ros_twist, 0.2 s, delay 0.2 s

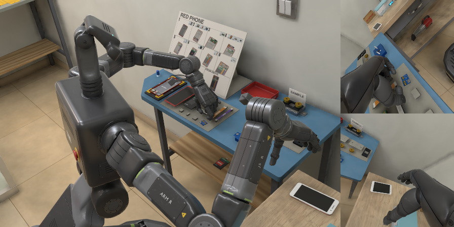R 430 -426 247, 0 0 -100, 100 0 0, 96, tips 15 -12 123, 21 106 124, 4 106 125, -13 107 122, -28 104 102. L 459 93 25, 0 0 -100, -7 100 0, 20, tips 17 -23 107, 17 -71 107, 6 -44 74, -10 -40 66, -21 -39 60. Base. Camera -128 -988 993, 30 74 -60, 88 -45 -12

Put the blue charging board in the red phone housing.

right_twist: {linear: {x: 0.000, y: 0.000, z: 0.000}, angular: {x: 0.00, y: 0.00, z: 0.00}}
right_gripper: {position: 0.096}
right_thumb: {thumb_x: 0.000, thumb_y: 0.000, thumb_z: 0.000}
right_index: {index_x: 0.000, index_y: 0.000, index_z: 0.000}
right_middle: {middle_x: 0.000, middle_y: 0.000, middle_z: 0.000}
right_ring: {ring_x: 0.000, ring_y: 0.000, ring_z: 0.000}
right_little: {little_x: 0.000, little_y: 0.000, little_z: 0.000}
left_twist: {linear: {x: -0.017, y: -0.006, z: -0.054}, angular: {x: 0.00, y: 0.00, z: 0.00}}
left_gripper: {position: 0.020}
left_thumb: {thumb_x: 0.000, thumb_y: 0.000, thumb_z: 0.000}
left_index: {index_x: 0.000, index_y: 0.000, index_z: 0.000}
left_middle: {middle_x: 0.000, middle_y: 0.000, middle_z: 0.000}
left_ring: {ring_x: 0.000, ring_y: 0.000, ring_z: 0.000}
left_little: {little_x: 0.000, little_y: 0.000, little_z: 0.000}
cmd_vel: {linear: {x: 0.000, y: 0.000}, angular: {z: 0.00}}
